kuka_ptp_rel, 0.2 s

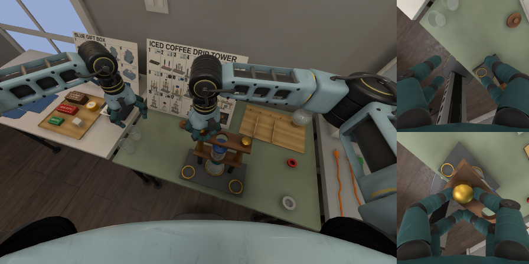R joints 82 23 -85 109 -96 95 -30, 385 -15 1066, 0 -1 -100, 44 -90 0, 22, tips 19 -19 130, 19 19 131, -19 5 126, -19 -5 126. L joints 89 57 -94 106 -92 86 -10, 464 240 1052, 0 0 -100, 50 -87 0, 62, tips 19 39 131, 19 -39 131, -19 -39 131, -19 39 131. Torso joints 812. Base. Head 0 58. Camera 123 2 1498, 53 0 -85, 0 -100 0

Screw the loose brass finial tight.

R: PTP_REL {A1 -0.80, A2 -1.60, A3 0.72, A4 -1.26, A5 -0.61, A6 0.49, A7 25.24}
R: GRIP(7.3)
L: PTP_REL {A1 -0.01, A2 -0.04, A3 0.00, A4 -0.05, A5 0.00, A6 0.00, A7 -0.01}
L: GRIP(62.7)
